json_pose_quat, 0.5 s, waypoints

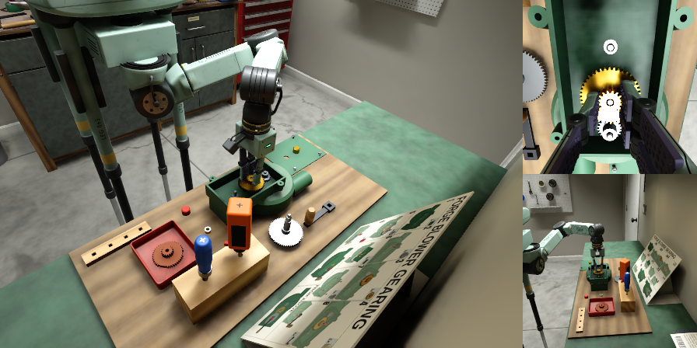R 600 65 112, 0 0 -100, -100 0 0, 21. Camera 994 -318 623, -51 54 -68, 67 74 8
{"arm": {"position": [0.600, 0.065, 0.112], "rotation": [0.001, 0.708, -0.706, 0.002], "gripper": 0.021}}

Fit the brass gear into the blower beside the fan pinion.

{"arm": {"position": [0.600, 0.065, 0.102], "rotation": [-0.001, 0.708, -0.706, -0.002], "gripper": 0.040}}
